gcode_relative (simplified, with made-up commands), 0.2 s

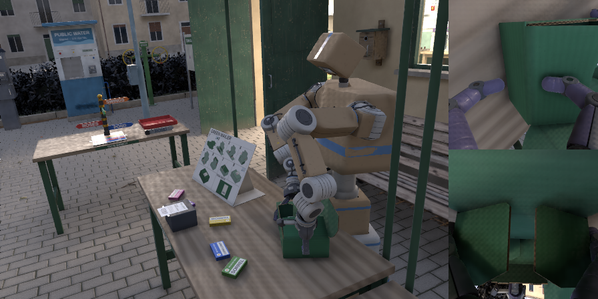R 243 166 60, 5 73 -68, -100 6 0, 126, tips 0 -88 137, 0 86 138. L 270 396 118, -4 -51 -86, -6 -85 52, 44, tips 0 30 130, 0 -30 131. Base. Camera 479 1376 800, 3 -94 -33, -100 0 -8

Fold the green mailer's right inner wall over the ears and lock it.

T1 M100 (thumb) 0.0 -1.1 -0.6
T2 G91 G1 X0.0 Y0.0 Z0.0 A0.0 B0.0 C0.0 S48.0
